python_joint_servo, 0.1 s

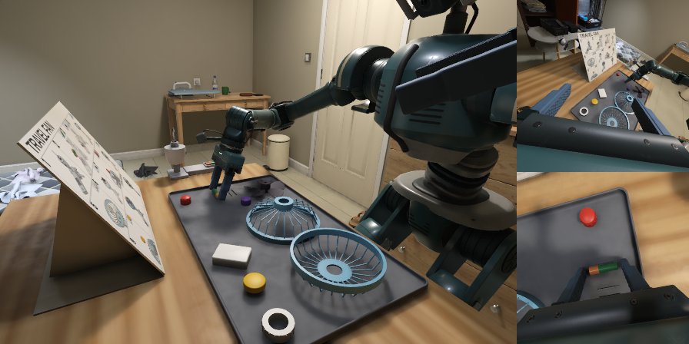R joints 42 52 -49 111 -128 84 40, 481 -250 22, 33 4 -94, 12 -99 0, 63. L joints 32 54 19 117 -75 90 -9, 412 286 348, 51 -74 -44, -79 -60 9, 110. Torso joints 325. Base. Camera 632 473 362, -33 -87 -36, -94 35 2
right.servo_j([0.734, 0.904, -0.858, 1.941, -2.238, 1.474, 0.692])
right.gripper.move(0.063)
left.servo_j([0.552, 0.948, 0.331, 2.048, -1.315, 1.568, -0.160])
left.gripper.move(0.110)
torso.move(0.325)
base.move(0.000, 0.000, 0.000)

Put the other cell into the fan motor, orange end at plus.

right.servo_j([0.732, 0.907, -0.857, 1.943, -2.237, 1.473, 0.692])
right.gripper.move(0.045)
